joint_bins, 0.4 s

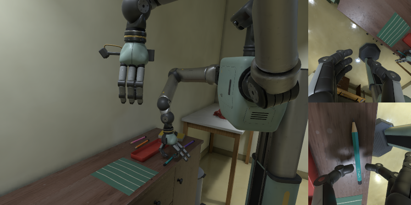R joints 87 48 -123 122 -59 -11 4, 331 -215 820, -14 6 -99, -90 41 16, 24, tips 0 -22 129, 23 103 129, 0 20 131, -23 103 129. L joints 157 37 -139 106 -78 47 -129, 475 288 1255, 0 0 -100, 0 -100 0, 36, tips 0 28 145, 23 -26 147, 0 -26 147, -23 -26 147. Torso joints 786. Base. Camera 384 850 1359, 5 -98 -21, -100 -7 5

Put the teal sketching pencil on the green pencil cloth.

123 127 127 123 131 128 125 49 128 128 128 128 128 128 128 128 128 128 128 128 128 128 128 128 128 128 128 75 128 128 128 128 128 128 128 128 128 128 128 128 128 128 128 128
